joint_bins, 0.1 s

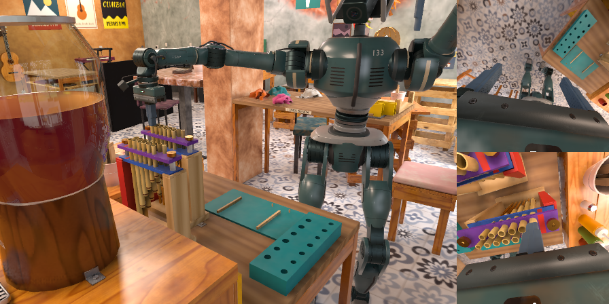R joints 114 70 -117 49 -81 92 1, 438 -645 327, 0 0 -100, -39 -92 0, 0. L joints 142 15 -124 54 -41 109 -149, 492 162 612, 0 0 -100, 0 -100 0, 110. Torso joints 423. Base. Camera 1423 -70 615, -90 -28 -34, -29 96 -2

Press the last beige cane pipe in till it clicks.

131 127 129 127 127 132 128 4 128 128 128 128 128 128 128 255 128 128 128 128
